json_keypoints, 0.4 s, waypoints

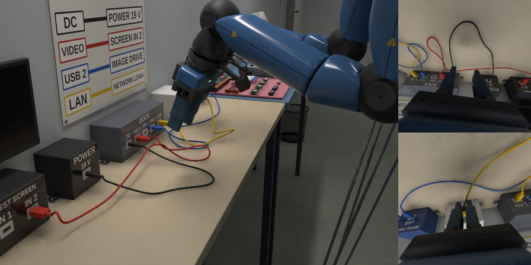R 549 -314 86, 42 0 -91, 1 100 0, 13. L 461 97 133, 38 -5 -92, 15 99 1, 40. Base. Camera 164 863 389, 30 -90 -33, -95 -32 0
{"right": {"points": [499.4, -313.5, 194.6, 549.3, -330.1, 85.6, 549.6, -297.4, 85.7]}, "left": {"points": [415.5, 103.5, 244.1, 465.8, 126.6, 133.5, 456.6, 67.5, 133.1]}, "base": [0.0, 0.0, 0.000]}

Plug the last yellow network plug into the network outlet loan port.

{"right": {"points": [507.3, -354.4, 172.7, 557.3, -365.0, 63.7, 557.5, -345.0, 63.7]}, "left": {"points": [415.5, 103.3, 244.0, 465.9, 126.4, 133.5, 456.8, 67.4, 133.1]}, "base": [0.1, 0.0, 0.000]}
